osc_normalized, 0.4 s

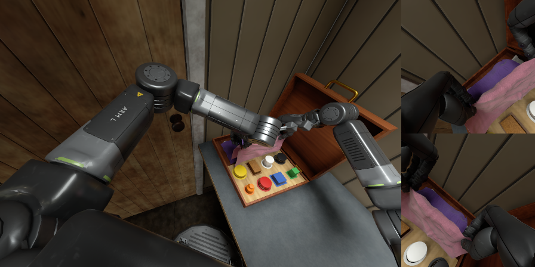R 563 -173 955, -5 5 -100, 70 71 0, 0, tips 14 34 123, 19 46 124, 4 45 124, -13 47 121, -28 49 109. L 475 -35 953, 3 -5 -100, -89 -46 0, 0, tips 15 -32 124, 21 -45 124, 3 -46 125, -13 -47 121, -28 -49 110. Base. Head 18 48. Camera 73 22 1432, 62 21 -75, 31 -95 -1

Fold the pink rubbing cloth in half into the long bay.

[0.074, 0.056, -0.060, -0.011, -0.002, -0.001, 1.00, 0.000, 0.000, 0.000, 0.000, 0.000, 0.000, 0.000, 0.000, 0.000, 0.000, 0.000, 0.000, 0.000, 0.000, 0.000, 0.078, 0.064, -0.049, -0.011, -0.003, -0.015, 1.00, 0.000, 0.000, 0.000, 0.000, 0.000, 0.000, 0.000, 0.000, 0.000, 0.000, 0.000, 0.000, 0.000, 0.000, 0.000, 0.000, 0.000, 0.000, 0.000, 0.000]
